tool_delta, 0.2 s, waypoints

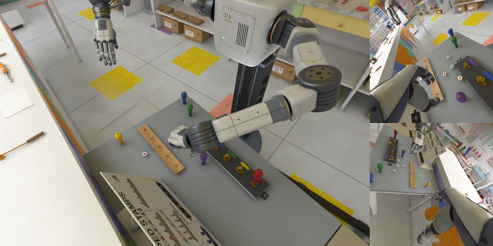R -327 525 826, 0 100 0, 7 0 -100, 96, tips 15 -12 123, 21 106 124, 4 106 125, -13 107 122, -28 104 102. L -27 658 426, 1 100 0, 63 0 -78, 42, tips 15 -18 124, 24 -76 125, 6 -76 125, -10 -40 66, -22 -39 59. Base. Camera 1638, -4 77 63, 100 5 0

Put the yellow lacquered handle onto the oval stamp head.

R500500500500500500500r500500500 L471449500501499473500t500500500i500500500m500500500l501500499 B500500500
